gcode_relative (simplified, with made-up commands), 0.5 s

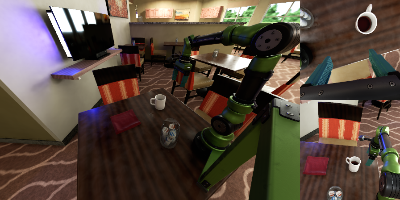R 314 -109 1091, 7 8 -99, 91 -42 3, 86. Camera 40 437 1385, 55 -57 -61, -72 -69 0

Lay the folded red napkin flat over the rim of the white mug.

G91 G1 X36.0 Y94.4 Z-52.0 A19.1 B-3.5 C2.7 S42.4
